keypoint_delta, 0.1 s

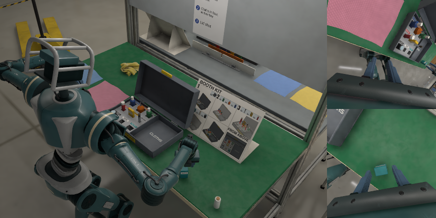R 118 1208 998, -2 96 28, 100 0 7, 58. L -473 1110 1504, 41 88 -24, 77 -47 -43, 30. Base. Camera 2094, 1 65 76, 100 -1 0

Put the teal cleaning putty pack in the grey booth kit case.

R498519501 B500500500
